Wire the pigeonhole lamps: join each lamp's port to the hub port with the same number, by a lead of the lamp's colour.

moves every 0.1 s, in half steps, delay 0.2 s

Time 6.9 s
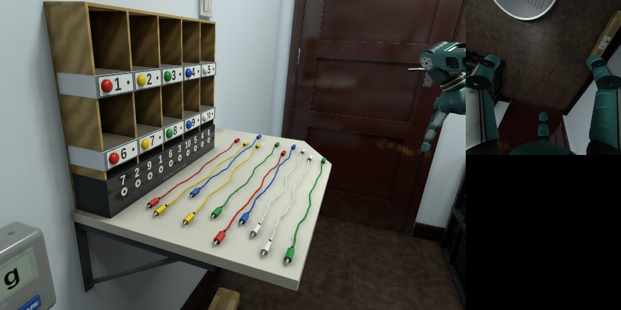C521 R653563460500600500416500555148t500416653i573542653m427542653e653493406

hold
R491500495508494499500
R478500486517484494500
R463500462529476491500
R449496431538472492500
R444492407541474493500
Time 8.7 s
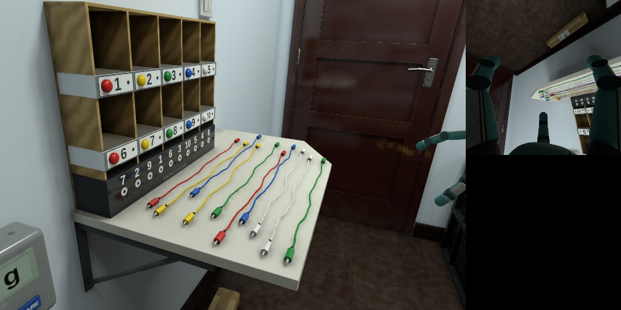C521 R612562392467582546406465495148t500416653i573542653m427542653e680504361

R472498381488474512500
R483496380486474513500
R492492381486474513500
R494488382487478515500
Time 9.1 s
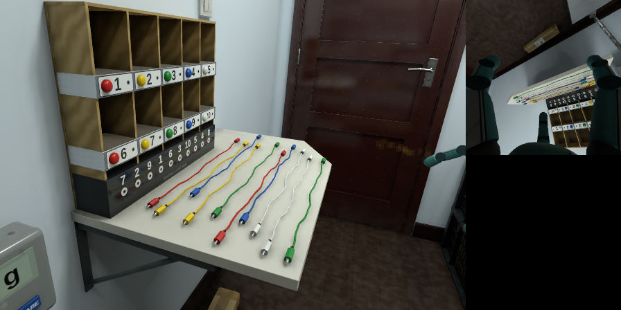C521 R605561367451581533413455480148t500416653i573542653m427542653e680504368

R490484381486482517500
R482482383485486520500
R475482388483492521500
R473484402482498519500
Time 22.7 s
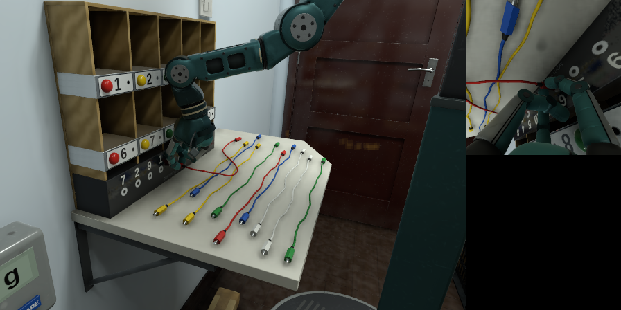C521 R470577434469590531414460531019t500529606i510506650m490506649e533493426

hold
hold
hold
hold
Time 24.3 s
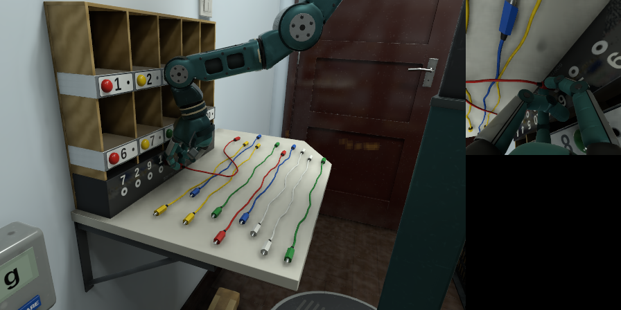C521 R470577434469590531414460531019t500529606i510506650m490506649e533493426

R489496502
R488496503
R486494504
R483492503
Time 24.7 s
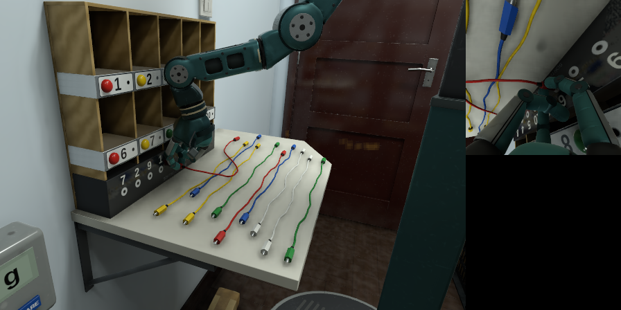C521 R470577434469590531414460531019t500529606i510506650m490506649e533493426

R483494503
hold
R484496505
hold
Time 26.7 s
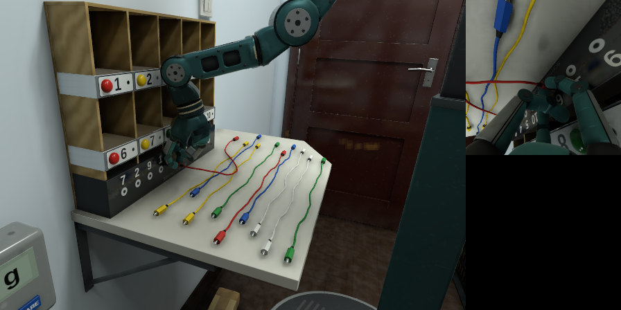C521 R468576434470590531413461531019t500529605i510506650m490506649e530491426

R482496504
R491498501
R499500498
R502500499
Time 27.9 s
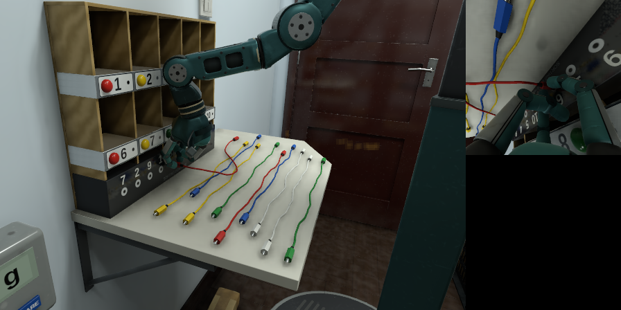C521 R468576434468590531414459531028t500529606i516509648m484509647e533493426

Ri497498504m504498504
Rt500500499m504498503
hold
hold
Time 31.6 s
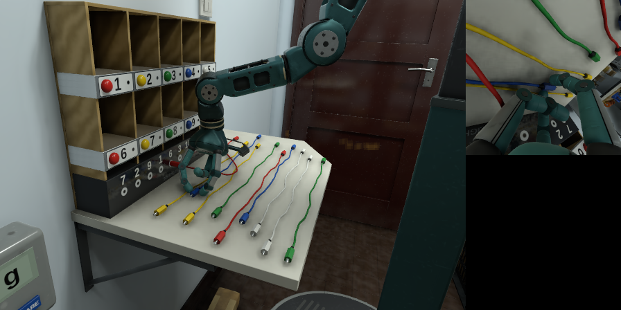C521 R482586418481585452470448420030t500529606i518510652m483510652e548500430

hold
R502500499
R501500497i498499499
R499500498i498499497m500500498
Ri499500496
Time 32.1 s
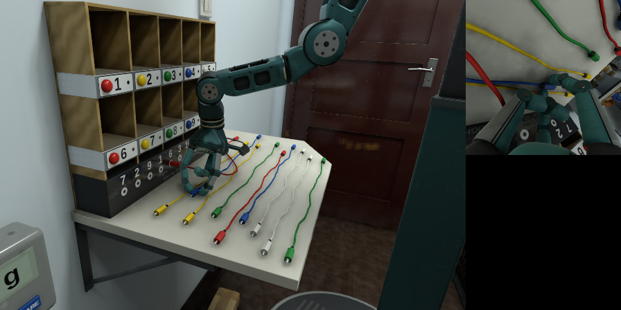C521 R482585418481585452470448420029t500529606i517510654m483510654e548500430

Ri501501499m499501497
Ri502501501m499501499
Ri489493499m509495500
Ri480488488m520489489
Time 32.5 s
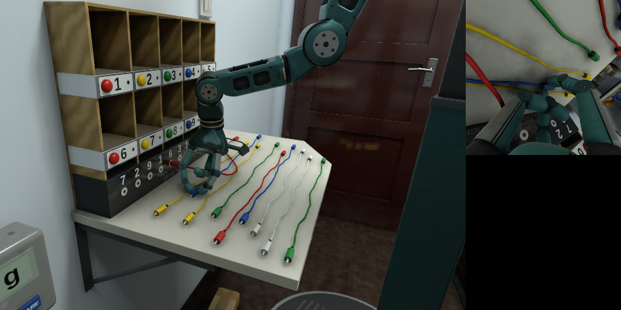C521 R482585417482586452470448420028t500529606i516509651m483510651e548500429

Ri479488486m521488487
Ri479488485m521488485
Ri480488484m521488485
hold
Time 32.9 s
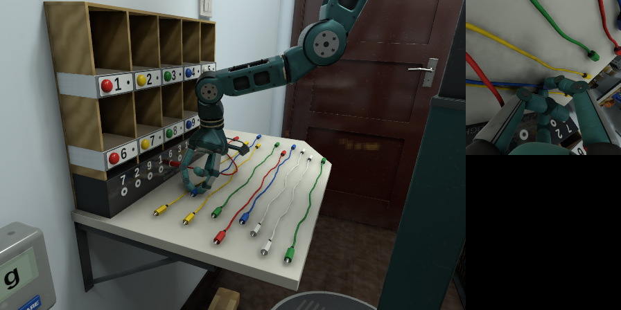C521 R482585417482586452470448420020t500529606i510506650m488507651e548500429

hold
Rt500500499
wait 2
R500498500
R500494500
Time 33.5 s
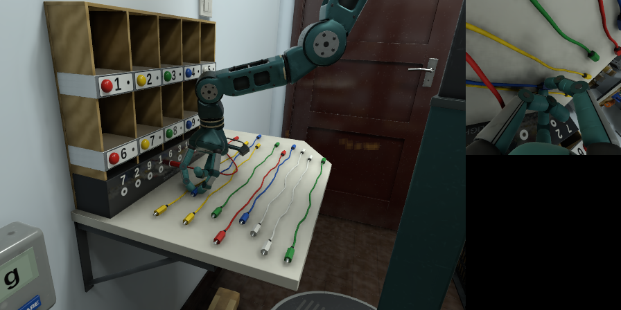C521 R482585417482586452470448420020t500529606i510506649m488507651e548500429

R500478500
R494462499502506499500
R482466494502530499500
R474480488502556499500
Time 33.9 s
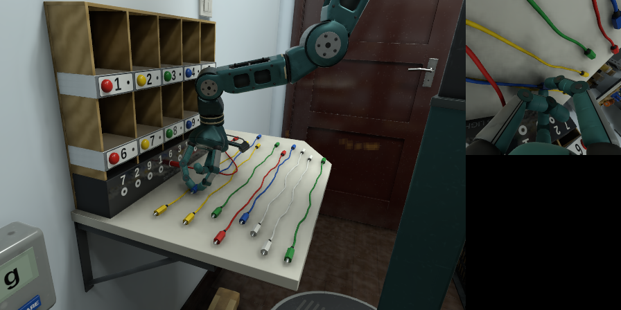C521 R482582418481586452469449420020t500529605i510506649m488507651e549501429

R476490487498572497500
R482494490495576496500
R488496488492578495500
R489496490491578494500
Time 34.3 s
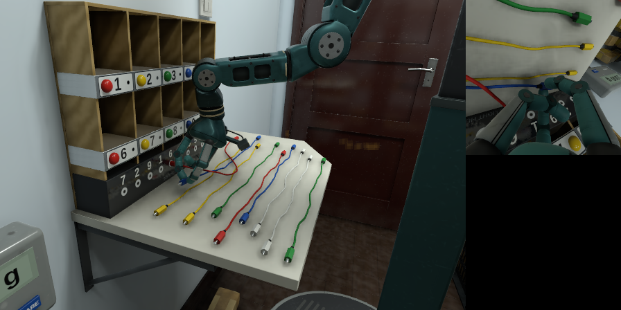C521 R477578416464586464437449441020t500529605i510506649m488507651e550501428

R489494490490578492500
R487494489490578492500
R481494488493576493500
R476492487496572493500
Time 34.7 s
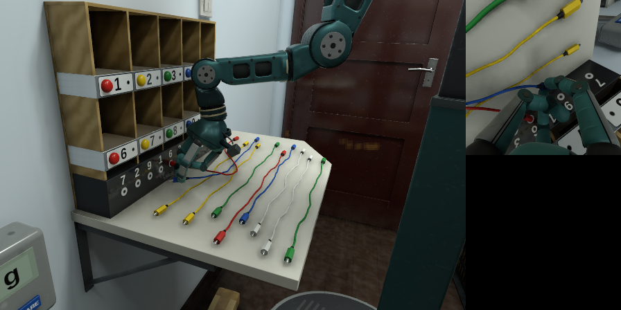C521 R474576414453587484413451489020t500529605i510506649m488507651e550501427

R471490487501558494500
R469490488504540495500
R480492494503522498500
hold
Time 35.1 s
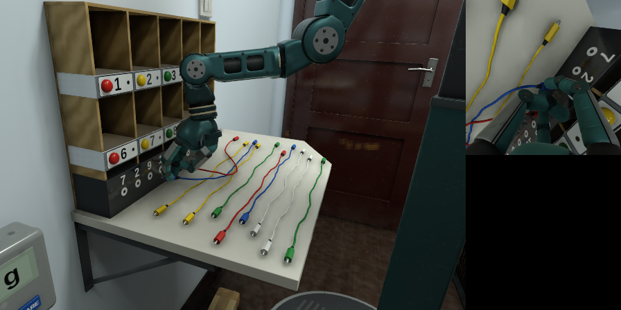C521 R469575411454589506416455532020t500529606i510505649m488507651e544499424

R501500502
hold
hold
hold
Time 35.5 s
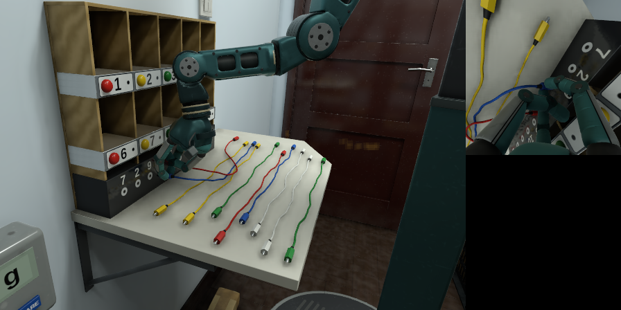C521 R467574411455589509418455536020t500529605i510506649m488507651e541497423

R487512506506502513500
R475522508510502524500
R478514506506502517500
R484502505
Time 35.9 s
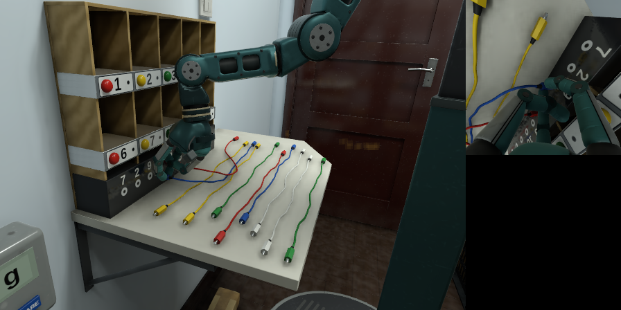C521 R465576412450586512422449536020t500529605i510506649m488507651e542497422

R484498508
R485500507
R489498505501500502500
hold
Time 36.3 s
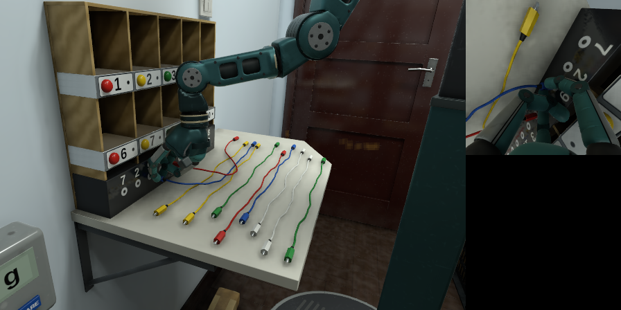C521 R461577413446583514424445535020t500529605i509505649m488507650e541497422

hold
hold
R489498505
R487498506
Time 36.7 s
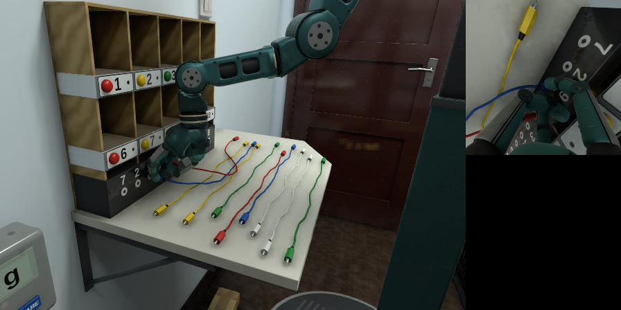C521 R461577413446583514425444535020t500529605i509505649m488507650e540497422

R484496505
R484496505
R484498505
R485500507
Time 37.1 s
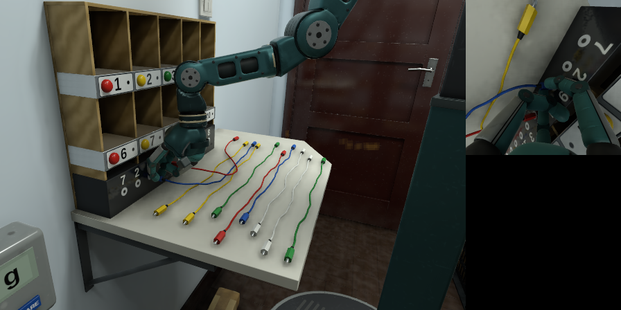C521 R461577414446583514424445535020t500529606i510506649m488507650e539496422

hold
hold
R485498507t500500501
R484496508
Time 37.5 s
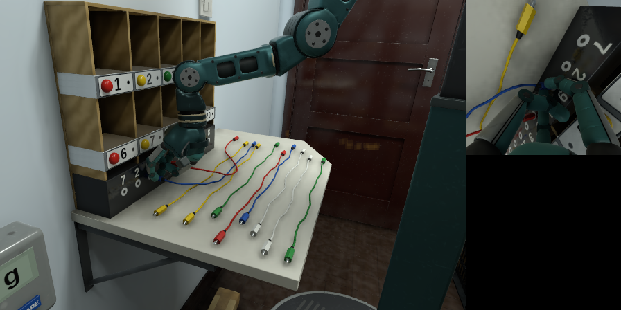C521 R460577414446583514424445535020t500529605i510506649m488507650e539496422

R481496507
R483498506
R484500505
R483502506
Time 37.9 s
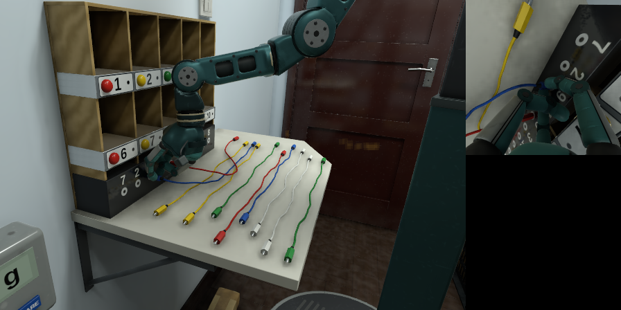C521 R460577414446583514424445535020t500529606i510506649m488507650e538496422

R482502509
R481502511
hold
R480500513
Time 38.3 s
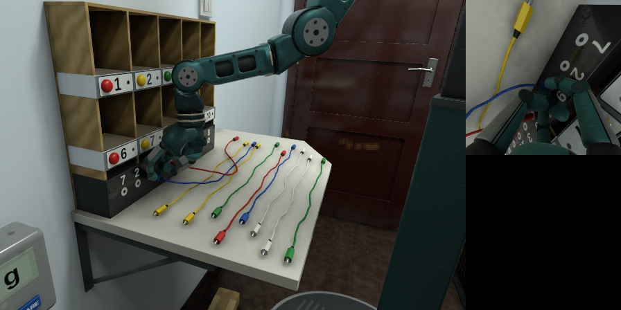C521 R460577414446583514424445535020t500529606i510506649m488507650e537495422

R480500510
R484500508
R491500505
R501502502
R503502501
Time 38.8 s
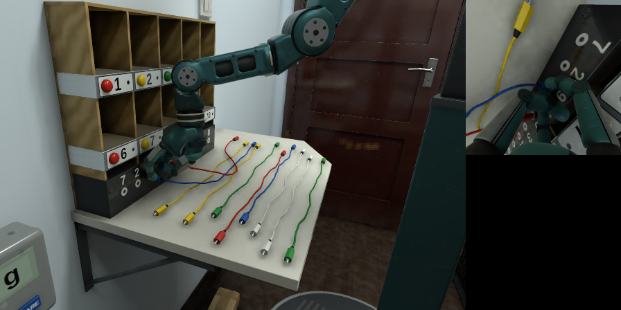C521 R460577414446583514424445535020t500529606i510506649m488507650e538495422

hold
hold
hold
Rt500500499i511506498m490506499
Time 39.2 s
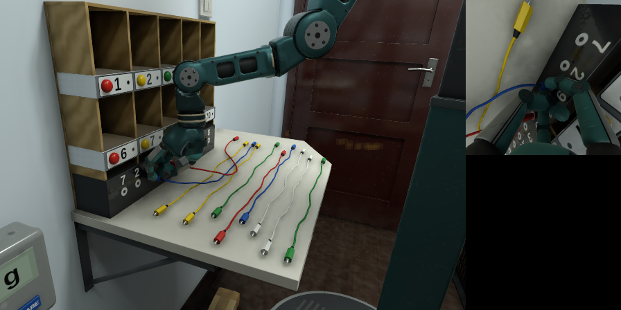C521 R460577414445582514425444535020t500529606i510506649m488507650e539496422

Rm490506498
Rt500500501i510506498m490506498
Rt500500501i508505501m493504501
Ri501500504m500500504
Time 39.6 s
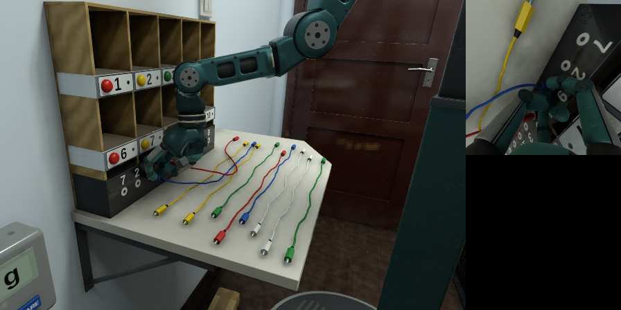C521 R460577414445583514425444535027t500529606i515509647m484509648e539496422

Ri497498504m504498504
Ri496497504m504497503
hold
Ri498499501
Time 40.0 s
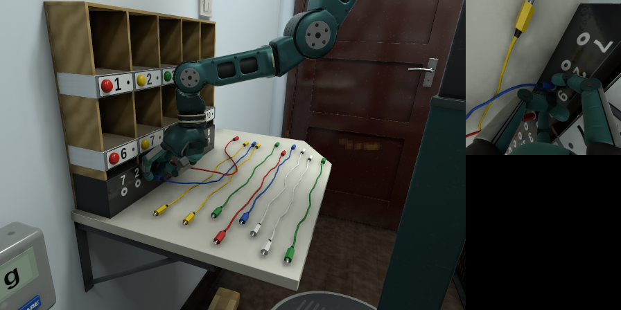C521 R460577414445582514425444535035t500529607i521512650m479512651e539496422

hold
hold
R517482494
R536464485500494500500
R545462470501472497500
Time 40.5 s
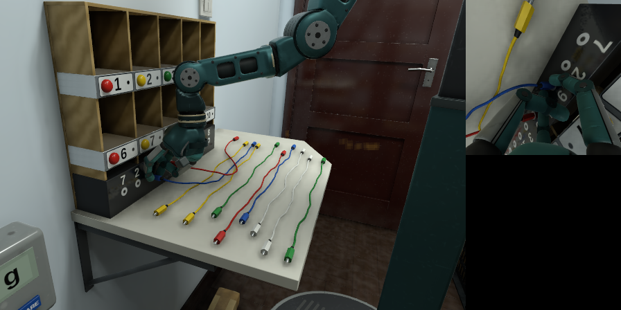C521 R460577414445582514425444535030t500529607i517510652m482510652e539496422

R541468461501448497500
R530478465503432498500
R518488475506426501500
R507494481507424503500
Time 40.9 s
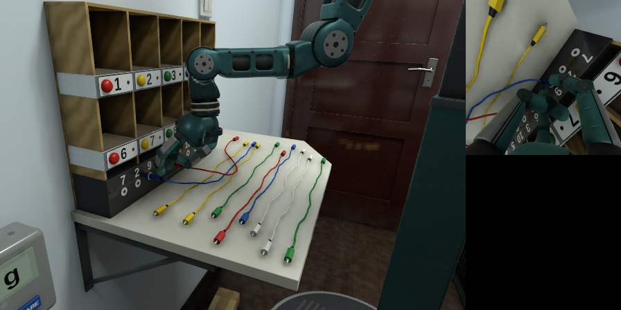C521 R468569408444583503419445519030t500529607i517510652m482510652e550501423

R501498483508424502500
R494502483509424504500
R490506483509424504500
R485516483507424503500
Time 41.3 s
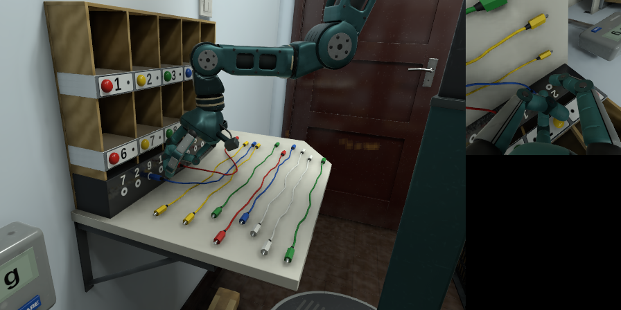C521 R471567402449583476423444470030t500529607i517510652m482510652e550501423

R481526481506430501500
R479536478500448500500
R481536477496468498500
R489522486496486498500
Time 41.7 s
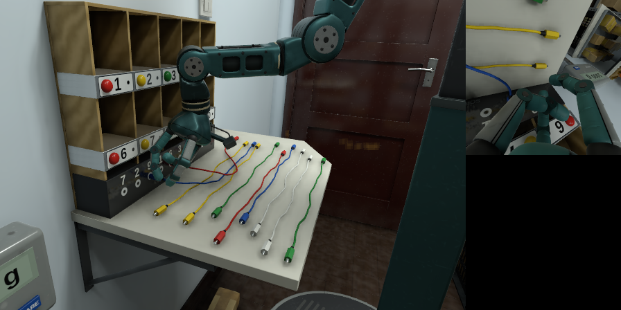C521 R468571398467584456453445431030t500529607i517510652m482510652e542497422

R497506495497496499500
hold
hold
hold
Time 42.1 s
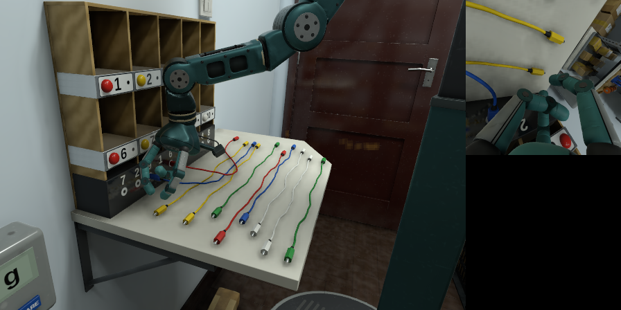C521 R465576394475583450463444426030t500529607i517510652m482510652e533493421

hold
R508520505515500493500
R512534509527500486500
R508522505520500490500
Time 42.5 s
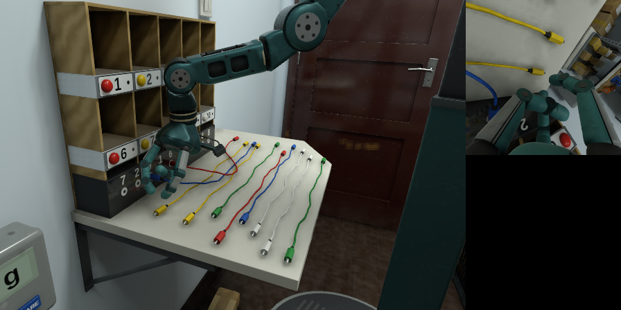C521 R466576395475583450463444426030t500529607i517510652m482510652e534493421

R501506502
hold
hold
hold
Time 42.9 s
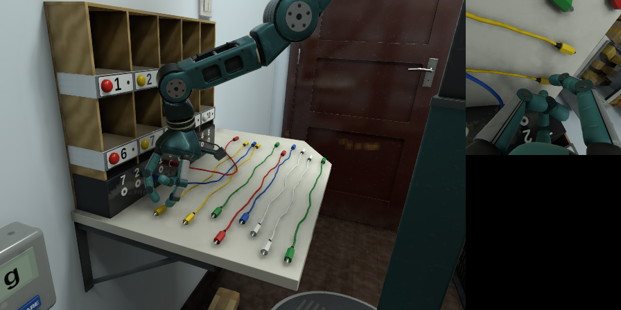C521 R467581396481590461460456420030t500529607i517510652m482510652e528489417

hold
R497504499491500505500
R496508500484500508500
R498516501487500506500
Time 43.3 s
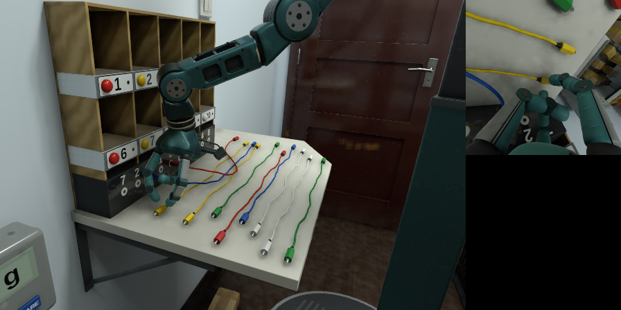C521 R468581396480590461460456420030t500529607i517510652m482510652e528489417

R500522500
R500522500
R500514500
R498506501
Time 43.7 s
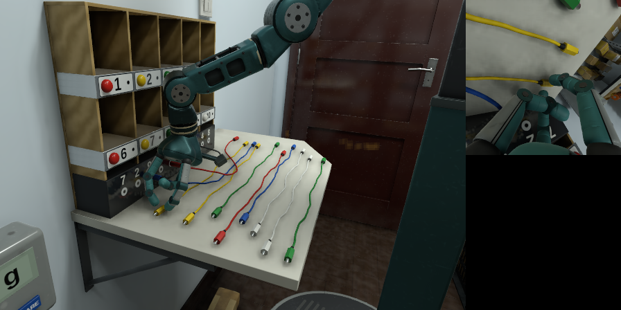C521 R467584396477585453462448424030t500529607i517510652m482510652e527488419

Rm501500501
Ri499500501
Rm501499502
Ri498499501
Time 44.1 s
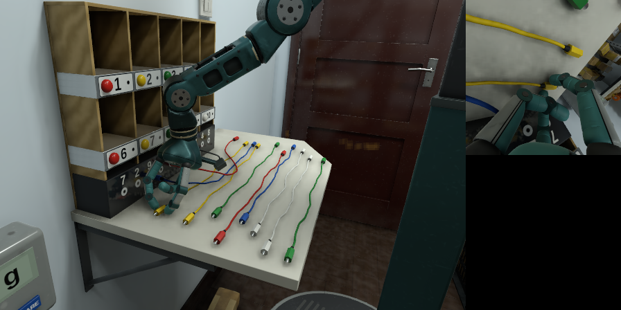C521 R467586396477585453462448424030t500529607i518510652m483510652e524486419

R502500499
R503498498i498499499m498501501
hold
Ri501501499m498501498
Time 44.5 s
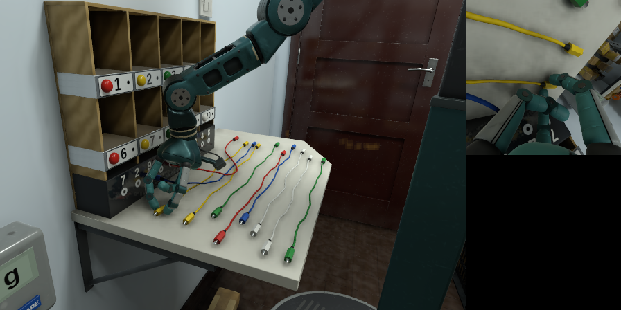C521 R467585396476585453462448424028t500529607i517510654m484509653e525486419

Rm499500498
Rm500500499
Ri491495500m508495500
Ri479488487m521488488
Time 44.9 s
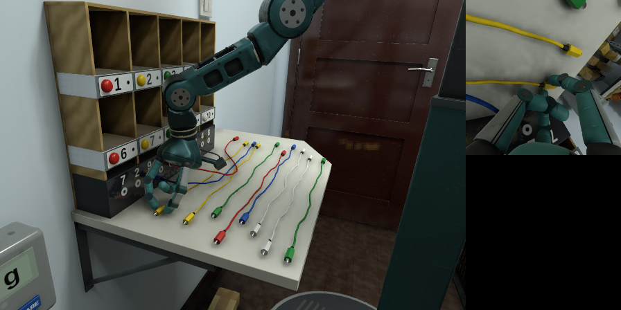C521 R467585396477586454462448424029t500529607i517510652m483510652e525487419

Ri478488486m521488486
Ri479488485m521488485
Ri479488485m521488485
hold
